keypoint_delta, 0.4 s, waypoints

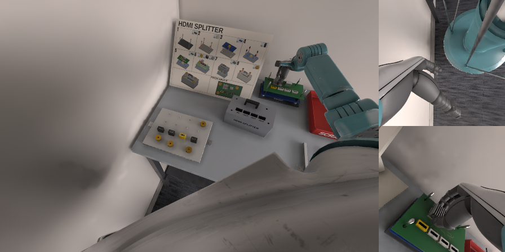R 438 504 593, 1 100 1, 32 -1 95, 27, tips 15 26 124, 21 68 125, 4 68 125. L -203 834 -239, 31 70 -64, 28 -71 -65, 96, tips 15 12 123, 21 -106 124, 4 -106 125. Base. Head -26 57. Camera 1430, 0 84 54, 100 0 0

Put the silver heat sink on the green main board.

R500500500498501492503501507t500495500i500505500m500505500 L500500500 B500500500 E501500
